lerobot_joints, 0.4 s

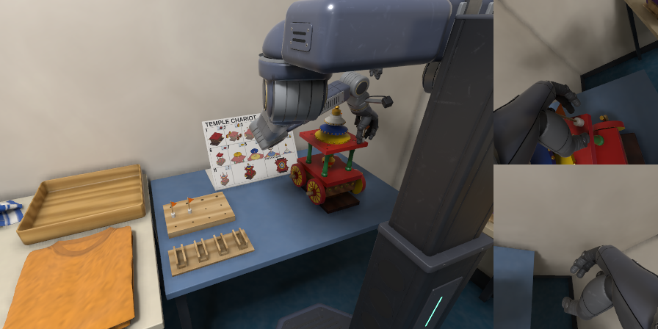R joints 73 94 -70 94 67 -85 49, 513 -420 402, -1 0 -100, 87 -50 -1, 42, tips 15 18 124, 23 76 125, 6 75 125, -10 40 66, -21 39 60. L joints -19 56 -62 84 41 -74 15, 335 -245 225, 0 1 -100, -31 95 1, 45, tips 15 -18 124, 24 -80 124, 6 -75 125, -10 -41 61, -22 -40 55. Torso joints 658. Base. Camera -343 458 625, 82 -30 -49, -35 -94 -2
{"right_j1.pos": 72.8, "right_j2.pos": 94.4, "right_j3.pos": -70.4, "right_j4.pos": 93.6, "right_j5.pos": 67.3, "right_j6.pos": -85.4, "right_j7.pos": 48.6, "right_grip.pos": 44, "right_thumb_x.pos": 14.7, "right_thumb_y.pos": 18.4, "right_thumb_z.pos": 124.2, "right_index_x.pos": 23.4, "right_index_y.pos": 75.6, "right_index_z.pos": 125.1, "right_middle_x.pos": 6.4, "right_middle_y.pos": 75.0, "right_middle_z.pos": 125.1, "right_ring_x.pos": -9.8, "right_ring_y.pos": 40.4, "right_ring_z.pos": 66.0, "right_little_x.pos": -21.4, "right_little_y.pos": 38.8, "right_little_z.pos": 59.7, "left_j1.pos": -19.3, "left_j2.pos": 56.0, "left_j3.pos": -62.0, "left_j4.pos": 84.3, "left_j5.pos": 40.8, "left_j6.pos": -74.2, "left_j7.pos": 15.2, "left_grip.pos": 47, "left_thumb_x.pos": 15.2, "left_thumb_y.pos": -18.0, "left_thumb_z.pos": 123.8, "left_index_x.pos": 23.8, "left_index_y.pos": -79.8, "left_index_z.pos": 124.3, "left_middle_x.pos": 5.8, "left_middle_y.pos": -75.5, "left_middle_z.pos": 125.1, "left_ring_x.pos": -10.1, "left_ring_y.pos": -40.7, "left_ring_z.pos": 61.1, "left_little_x.pos": -21.6, "left_little_y.pos": -39.9, "left_little_z.pos": 55.5, "t1.pos": 658.2, "forward.pos": 0.0, "left.pos": 0.0, "turn_left.pos": 0.0}

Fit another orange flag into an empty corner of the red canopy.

{"right_j1.pos": 72.8, "right_j2.pos": 94.4, "right_j3.pos": -70.4, "right_j4.pos": 93.6, "right_j5.pos": 67.3, "right_j6.pos": -85.4, "right_j7.pos": 48.6, "right_grip.pos": 43, "right_thumb_x.pos": 14.9, "right_thumb_y.pos": 18.6, "right_thumb_z.pos": 124.2, "right_index_x.pos": 23.4, "right_index_y.pos": 75.6, "right_index_z.pos": 125.1, "right_middle_x.pos": 6.4, "right_middle_y.pos": 75.1, "right_middle_z.pos": 125.0, "right_ring_x.pos": -9.8, "right_ring_y.pos": 40.3, "right_ring_z.pos": 65.1, "right_little_x.pos": -21.2, "right_little_y.pos": 38.7, "right_little_z.pos": 59.7, "left_j1.pos": -19.5, "left_j2.pos": 56.4, "left_j3.pos": -61.7, "left_j4.pos": 84.4, "left_j5.pos": 41.0, "left_j6.pos": -74.6, "left_j7.pos": 15.3, "left_grip.pos": 46, "left_thumb_x.pos": 15.2, "left_thumb_y.pos": -16.7, "left_thumb_z.pos": 123.8, "left_index_x.pos": 23.8, "left_index_y.pos": -76.4, "left_index_z.pos": 125.4, "left_middle_x.pos": 6.0, "left_middle_y.pos": -76.5, "left_middle_z.pos": 125.1, "left_ring_x.pos": -10.1, "left_ring_y.pos": -40.4, "left_ring_z.pos": 64.2, "left_little_x.pos": -21.5, "left_little_y.pos": -39.6, "left_little_z.pos": 58.7, "t1.pos": 658.3, "forward.pos": 0.1, "left.pos": 0.1, "turn_left.pos": 0.0}
